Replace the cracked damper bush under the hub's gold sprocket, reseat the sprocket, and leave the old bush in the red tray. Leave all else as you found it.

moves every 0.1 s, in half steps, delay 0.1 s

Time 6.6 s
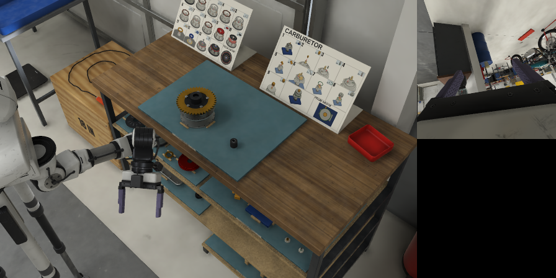C549 R434804437490567427597489477110e417832535

hold
R506498515503502500500
R516494538510504497500
R530488566516506495500
R538486591522510494500e479426550
R544484606528512494500e461394573
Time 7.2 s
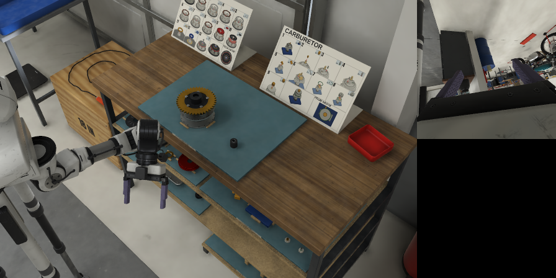C549 R438802447490573433596489473110e417828537

R545482611528512494500e452380571
R541482613529512492500
R535482614529512492500
R527480615529512492500e421364550
R519480619529512489500e394340554
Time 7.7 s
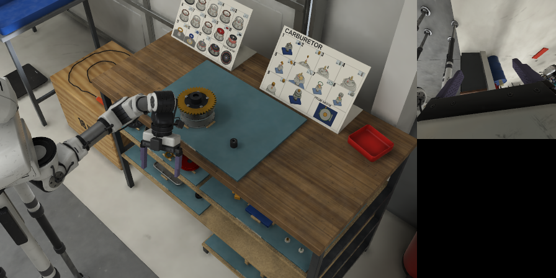C549 R448798476488588454591491459110e408805551

R507478625530510488500e396364536
R499482621527512488500e415408518
R495482620527512488500e417420512
R488480620527512488500e424442509
R485476620528512487500e434466510
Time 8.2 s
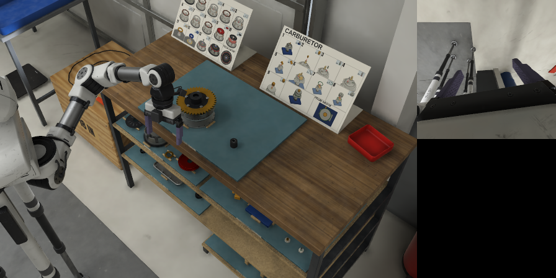C549 R449792508494597478585494448110e383774560

R486478619528514487460e443486511
R487476617527514485460e437476506
R489476618528514484460e429470503
R488474620529514482500e434482504
R489474618528514481460e441500507
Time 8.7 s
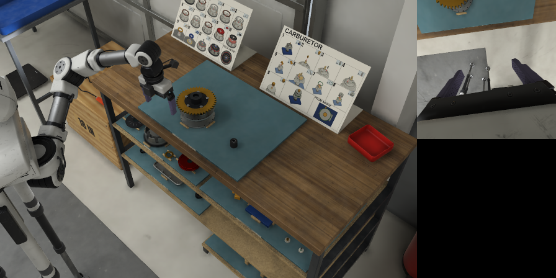C549 R445786540507600502577496437100e365766562

R491472615526514482469
R492472608525512481500
R494478586522510484500
R495486562516508489500
R499492534509504495500
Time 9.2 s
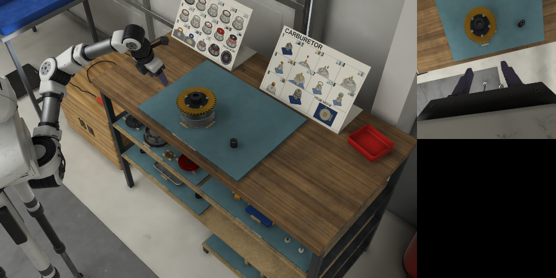C549 R442779566523595521570500428062e352767564

hold
R502500501501500498500
hold
R500500500
B500499500
B501497502
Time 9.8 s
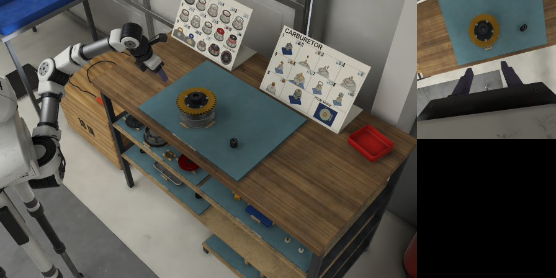C549 R442779569525594524569500427062e350768564

B503494504
B505491506
B506489507
B507486509
B509483511
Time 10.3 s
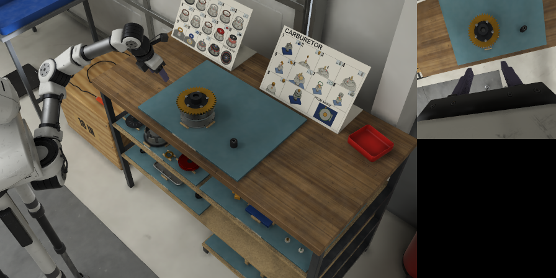C549 R443779569524594524570500429062e351768563

B510480513
B511477514
B512475515
B514472517
B516470519
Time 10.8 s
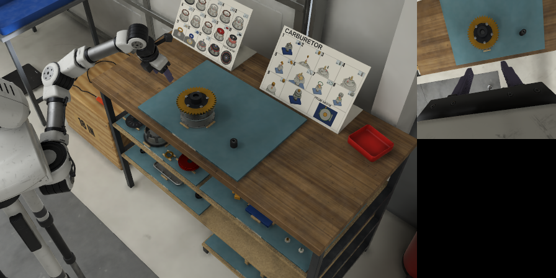C549 R447779568523594525573500432062e356768558

B517468521
B517466522
B518464523
B519462524
B521461525
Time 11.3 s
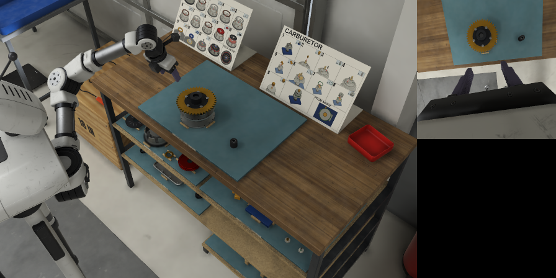C549 R453779568521594527578500438062e363768550

B522459526
B522458526
B522456527
B523456528
B524455529
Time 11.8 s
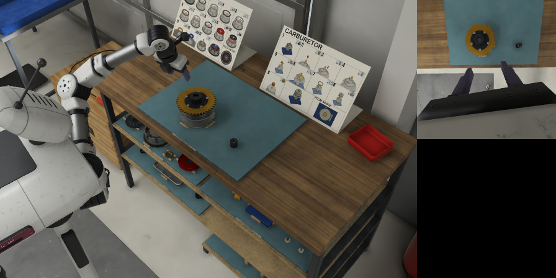C549 R462779568519594529584500445062e373768541

B524454529
B524453529
B524453530
B524454530
B524454530
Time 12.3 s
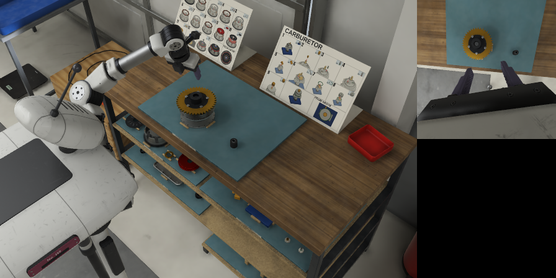C549 R471779568515594531589500455062e386768533

B524454529
B524454529
B524455529
B524455528
B523456528
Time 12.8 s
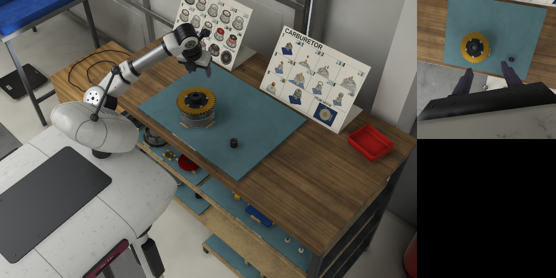C549 R480779570512594532594500465062e399768526

B522458527
B521459526
B520461525
B519462524
B519464523
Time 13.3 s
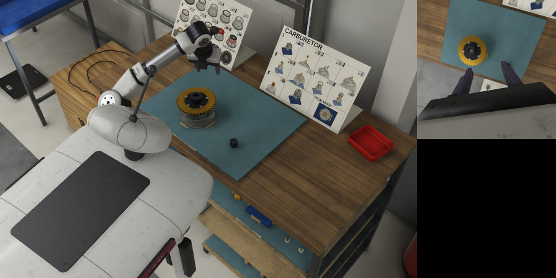C549 R488779573509594533597500474062e411768520

B518465522
B517468520
B515470519
B514472517
B512475516
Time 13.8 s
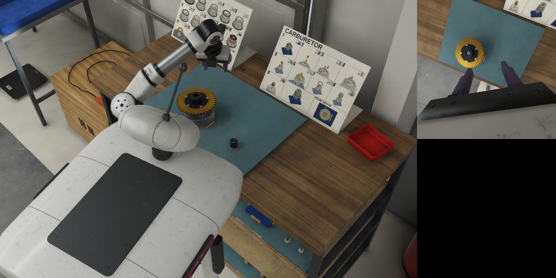C549 R494779575506594534598500481062e422768517

B511478514
B510480513
B509482511
B508485509
B506488507
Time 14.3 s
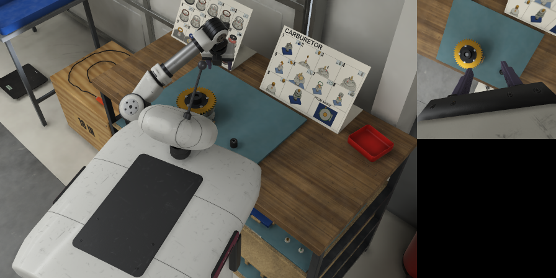C549 R498779577504594534599500487062e429768515

B504491506
B503494504
hold
hold
hold
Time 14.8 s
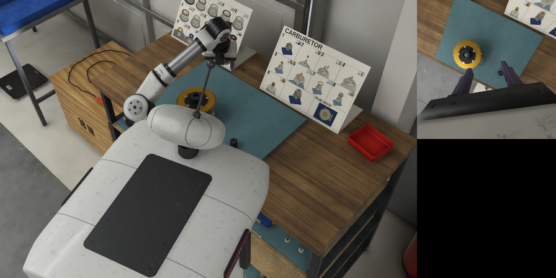C549 R499779578504594534599500488062e431768515

hold
hold
hold
hold
R497502500
R489516504500498500500
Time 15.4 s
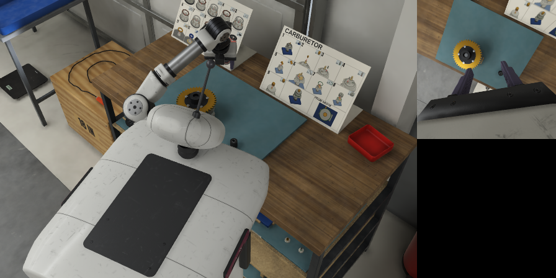C549 R499779578504594534599500488062e431768515

R477534513500494500500
R461556520500492500500
R449572526500490500500
R445580528501488498500
R445582528501488498500
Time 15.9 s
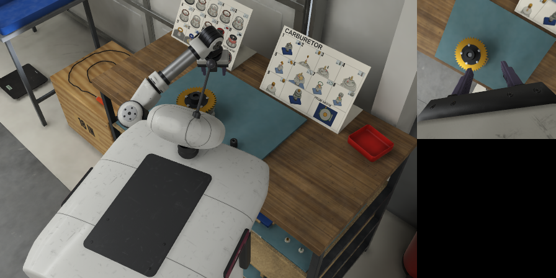C549 R490792582502594534600500495062e426774513

R442582529500488500500
R442582529500488500500
R449576526502490501500
R454566523502490501500
R466548517500492500500
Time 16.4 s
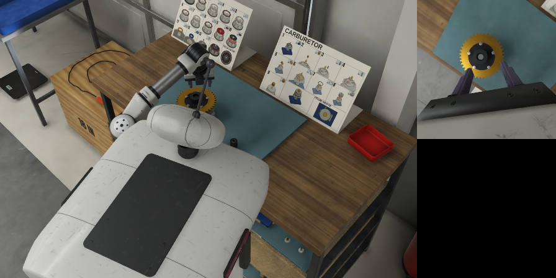C549 R476813590498594535600500505062e417786509

R477532510
R491514505500498500500
R496504502
hold
hold
R500520510
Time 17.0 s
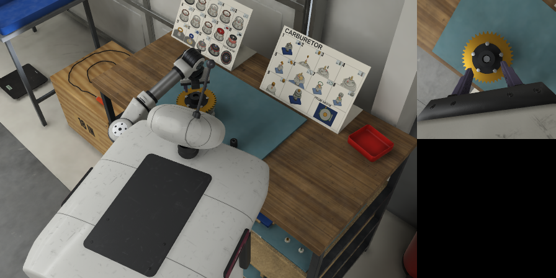C549 R472819592497594535600500509062e415790508

R498544519
R496566525
R496574525e501544508
R498564519
R500544510
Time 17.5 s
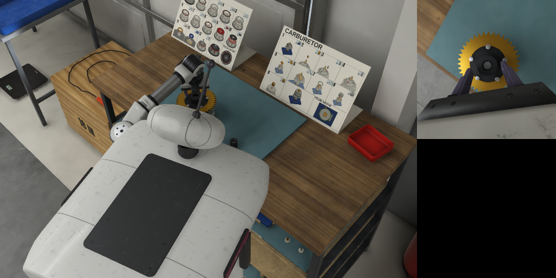C549 R471831596497594535600500509062e415796510

R499520504
R500506500
hold
R500500500500500500460
R500500500500500500460
R500500500500500500460
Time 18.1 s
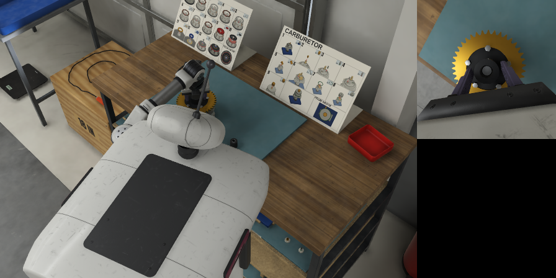C549 R471837597497594535600500509062e416800510

R500500500500500500460
R498500499500500500490
R498500499500500500490
R498500499500500500490
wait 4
R498482499
R500462500
R500438500
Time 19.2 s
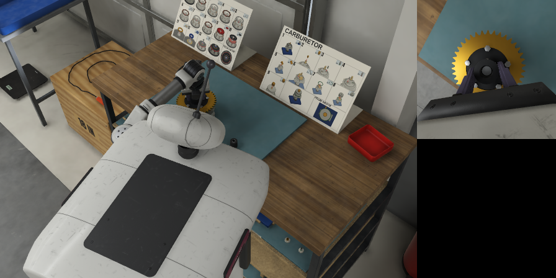C549 R471836597497594534600500508049e416798510

R504426498
R526422495503502500500
R553430493503506500500
R583456491502510501500
R601482490502512501500e545494543
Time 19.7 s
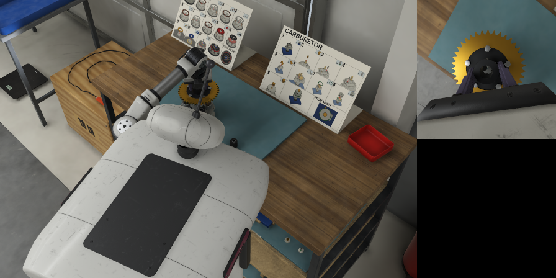C549 R476821597498594535600500507049e419791513

R613496489500514500500e551502548
R613498489501514498500e552498543
R611500488501514498500e553494539
R608506488501514498500e556498539
R593532491500512500500e550508534
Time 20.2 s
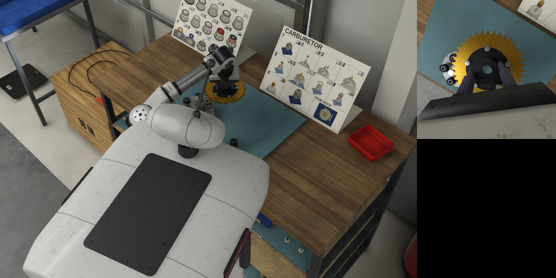C549 R505821595502594535600500495049e433790524

R572562493502508501500
R541588494500504500500
R514594495
R498586499
R497568498
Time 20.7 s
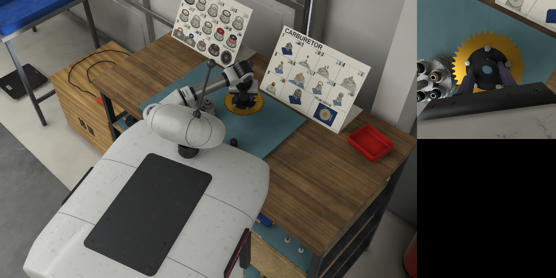C549 R521839594504594535599500489049e440797530

R498546496
R497534498500500500513
R498514499
hold
hold
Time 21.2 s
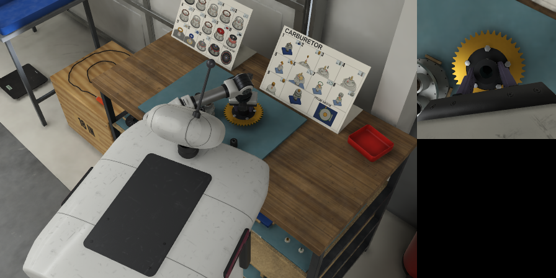C549 R521852594504594535599500489050e440803530

hold
hold
hold
R500480500
R498456499e498486499
R494428501
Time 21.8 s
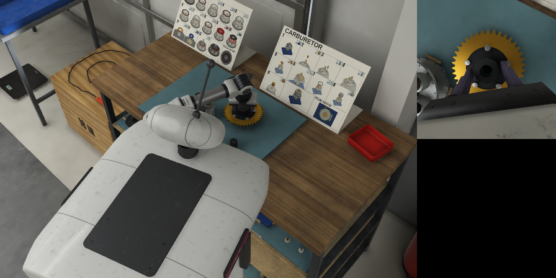C549 R521851593504594535599500489062e439802530

R488412503500496500476
R465416506500484500500
R440436509500474500500
R422466513500468500500
R413490514500464500500
